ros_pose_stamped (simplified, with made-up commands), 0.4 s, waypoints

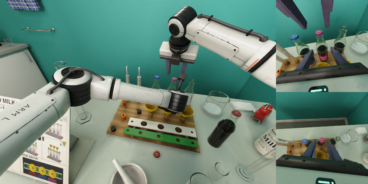R 672 -55 261, 49 -11 -86, -23 -97 0, 50. L 663 -58 143, 85 -5 -53, -6 -100 0, 76. Base. Head 12 38. Camera 154 18 529, 77 16 -61, 21 -98 0
right_pose: {position: {x: 0.6720, y: -0.0551, z: 0.2610}, orientation: {x: 0.959, y: -0.112, z: 0.258, w: 0.030}}
right_gripper: {position: 0.0503}
left_pose: {position: {x: 0.6628, y: -0.0583, z: 0.1432}, orientation: {x: 0.875, y: -0.024, z: 0.484, w: 0.014}}
left_gripper: {position: 0.0762}
base: {forward: 0.0000, left: 0.0000, turn_left: 0.000}
head: {pan: 0.210, tilt: 0.662}

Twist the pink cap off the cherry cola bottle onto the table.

right_pose: {position: {x: 0.6941, y: -0.0585, z: 0.2195}, orientation: {x: 0.959, y: -0.111, z: 0.258, w: 0.029}}
left_pose: {position: {x: 0.7047, y: -0.0600, z: 0.1162}, orientation: {x: 0.875, y: -0.025, z: 0.483, w: 0.012}}
base: {forward: -0.0002, left: 0.0000, turn_left: 0.000}
